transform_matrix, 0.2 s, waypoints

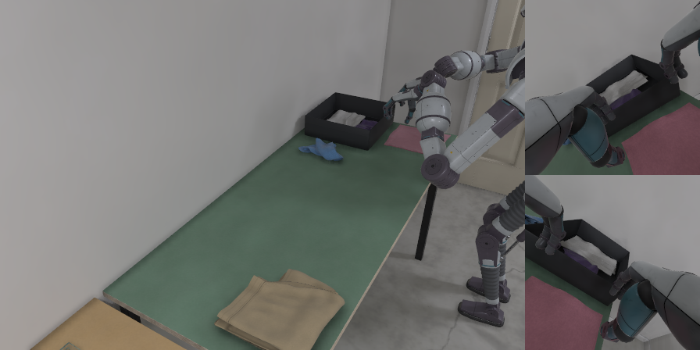R 592 -157 959, 8 0 -100, 100 0 8, 62, tips 21 17 154, 30 99 155, 6 99 155. L 588 41 965, 9 -1 -100, -100 -1 -9, 62, tips 21 -17 153, 30 -99 154, 6 -99 155. Base. Camera 24 2096 1905, 47 -71 -52, -84 -54 -2
right matrix: 0.000 0.997 0.081 0.592 1.000 0.000 -0.004 -0.157 -0.004 0.081 -0.997 0.959; gripper: 0.062; thumb: 0.021 0.017 0.154; index: 0.030 0.099 0.155; middle: 0.006 0.099 0.155
left matrix: 0.012 -0.996 0.089 0.588 -1.000 -0.013 -0.006 0.041 0.007 -0.089 -0.996 0.965; gripper: 0.062; thumb: 0.021 -0.017 0.153; index: 0.030 -0.099 0.154; middle: 0.006 -0.099 0.155
base: 0.000 0.000 0.000

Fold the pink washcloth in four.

right matrix: -0.009 0.999 0.046 0.552 1.000 0.009 -0.003 -0.158 -0.004 0.046 -0.999 0.930; thumb: 0.021 0.016 0.154
left matrix: 0.012 -0.998 0.054 0.546 -1.000 -0.012 0.003 0.039 -0.002 -0.054 -0.999 0.935; gripper: 0.063; thumb: 0.021 -0.016 0.153; index: 0.030 -0.100 0.154; middle: 0.006 -0.100 0.154
